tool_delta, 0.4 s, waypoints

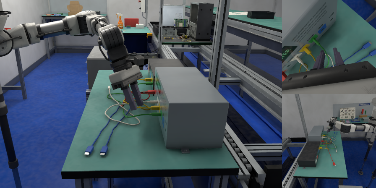R -10 337 753, 36 91 -21, -51 0 -86, 29. Base. Camera 428, 1 37 93, 100 -2 0

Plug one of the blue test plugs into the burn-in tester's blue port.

R496556500479500547500 B500500500
